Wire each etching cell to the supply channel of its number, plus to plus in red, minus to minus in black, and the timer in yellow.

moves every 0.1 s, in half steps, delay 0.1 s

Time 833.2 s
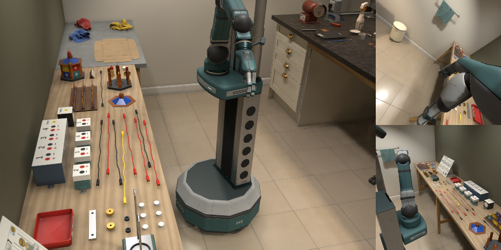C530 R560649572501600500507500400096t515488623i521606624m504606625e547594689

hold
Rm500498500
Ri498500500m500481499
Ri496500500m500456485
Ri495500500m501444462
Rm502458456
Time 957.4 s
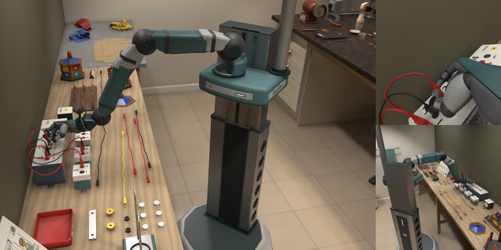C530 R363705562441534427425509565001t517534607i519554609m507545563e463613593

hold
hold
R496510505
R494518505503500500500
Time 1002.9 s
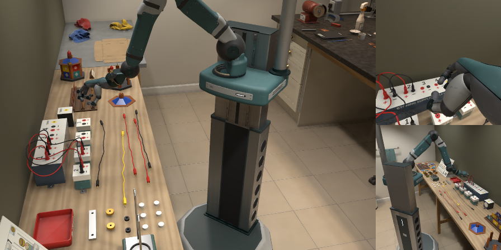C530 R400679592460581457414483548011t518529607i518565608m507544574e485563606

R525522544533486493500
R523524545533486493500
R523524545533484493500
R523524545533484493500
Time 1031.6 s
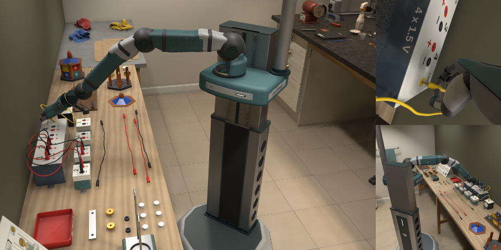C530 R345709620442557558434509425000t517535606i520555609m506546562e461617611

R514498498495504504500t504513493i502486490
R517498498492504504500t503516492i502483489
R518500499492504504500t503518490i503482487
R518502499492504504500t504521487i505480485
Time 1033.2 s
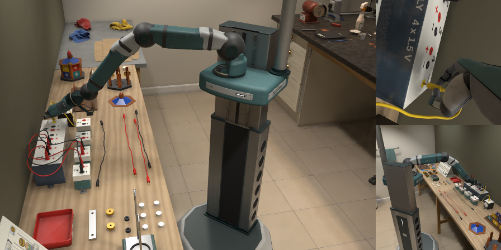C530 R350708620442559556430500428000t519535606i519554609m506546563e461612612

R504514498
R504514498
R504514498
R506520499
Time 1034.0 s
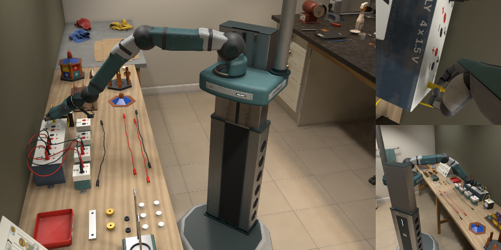C530 R350711620441558556430499428000t518535606i519555609m506546563e461615612

R508528499
R511530498
R512530501
R509532504
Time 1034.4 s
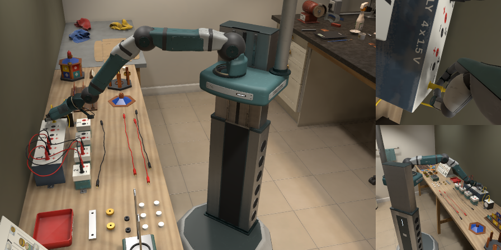C530 R350712620441558556430499428000t517536606i518555609m506546563e461616612

R506532505t504523485i506476481
R503528502t504518490i505480487
R503516500t502506497i502492496
R500502497t501499500i500501500
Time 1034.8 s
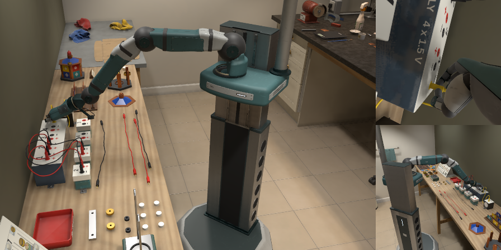C530 R350712620442558556430499429000t515536605i518556609m506546563e461616612

R500498497t501496501i500502500
R501494496t501495500i499504499
R510482490502498501500t501491500i499509498m500499505
R520470483500498500500t501492500m500498507
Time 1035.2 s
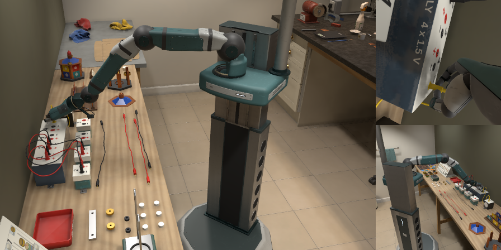C530 R351711619442559556430500428006t516531606i518559609m506546563e461613611

R530458480498498499500t501498501i500504499m500498507
R539452485497500498500t501503501m500500506
R548442496493504492500i500499500m500500505
R556434510488508489500
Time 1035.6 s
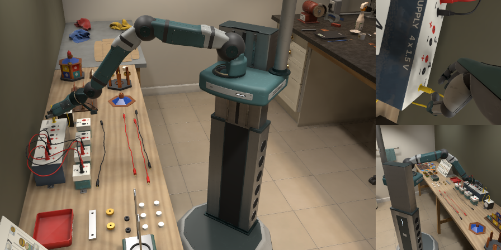C530 R358702616442561555431499428012t517528607i518565608m506544571e465598610

R558432516488512486500
R554438518488512486500
R535460514492508491500
R514484508
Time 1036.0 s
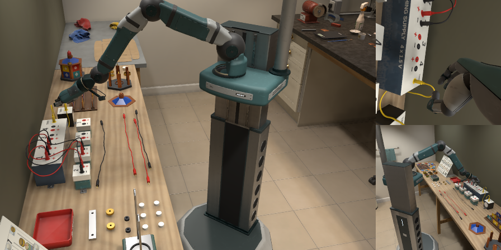C530 R369689618451570553426500432010t518529607i518565608m506543574e471582611

hold
hold
hold
hold
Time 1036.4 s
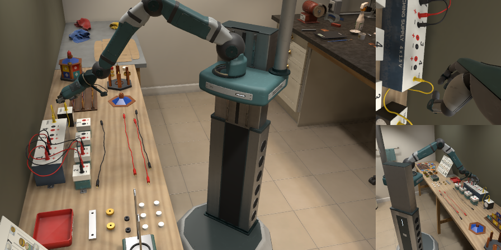C530 R370688619452570553426500433010t518529607i518565608m506543574e472581611

R534472498498500499500
R568444499497502498500
R590436508497504498500
R593452523497508498500
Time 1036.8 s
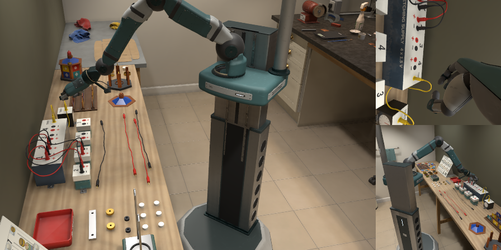C530 R379681619453571552425500434010t518529607i518565608m506543574e480569612

R586486542495512496500
R580514560494516495500
R576532572495520494500
R572536577494520495500
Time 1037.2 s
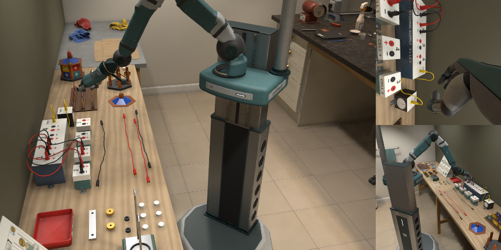C530 R397679628460574554419499441010t518529607i518565608m506543574e486563616

R569540578494522495500
R568542576494522495500
R566548575494522495500
R566552572495522496500
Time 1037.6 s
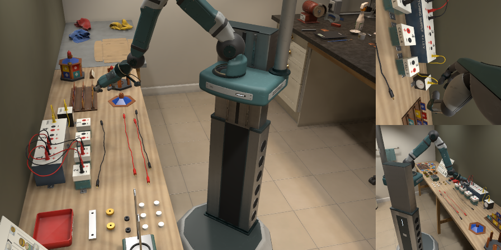C530 R412688644471578555411499454010t518529607i518565608m506543574e486564624

R562562567495522496500
R556572562494520498500
R549584555497518498500
R542590547497516498500
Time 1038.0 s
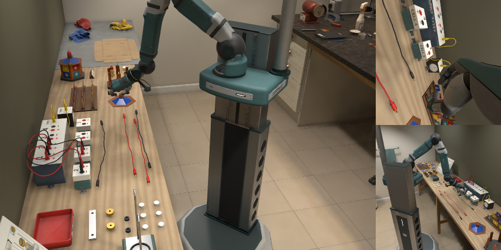C530 R425702657481581556405499469010t518529607i518565608m506543574e481574634

R537594541497514498500
R532596537498512499500
R532598534497512500500
R530592530497512500500
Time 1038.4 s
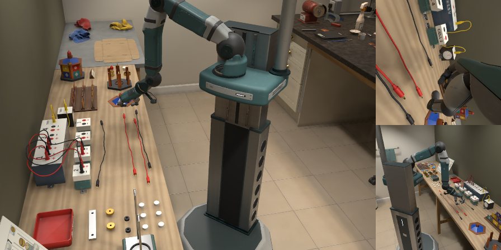C530 R433723665488582555402500478010t518529607i518565608m506543574e474592643

R520558520
hold
R502500501500500500500
hold
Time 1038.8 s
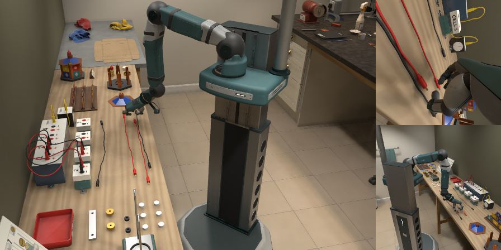C530 R436733669490583555402500482010t518529607i518565608m506543574e473599646

R500502497
R500514487500498500500
R501526476500494500500
R502530474
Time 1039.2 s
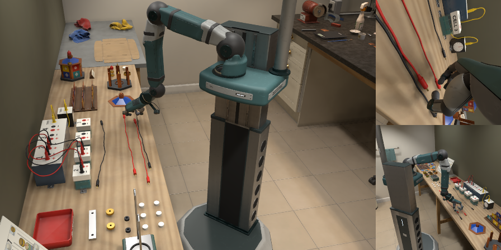C530 R436735667489583555402500481010t518529607i518565608m506543574e471601645

R503530480500496500500
R501526488
R501522496
R500512497
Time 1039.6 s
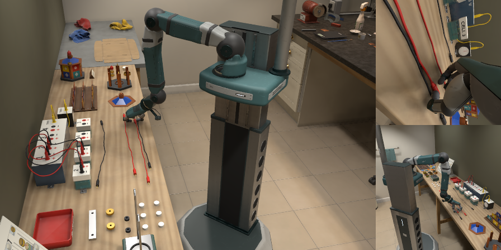C530 R436740663488583555402500479010t517529606i518565608m506543574e470606644

Rt501502501i500495500
Rt501498501
hold
Rt502498501i501495500
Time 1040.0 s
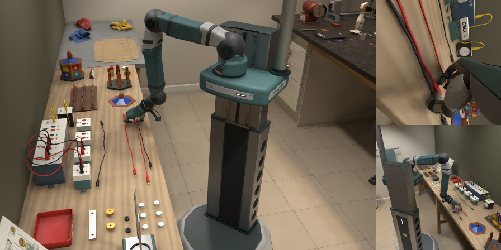C530 R436741663488583554402500479009t515529606i518562608m506543574e470607644

R502508501
Ri501495501
Ri500496501
Ri500496501
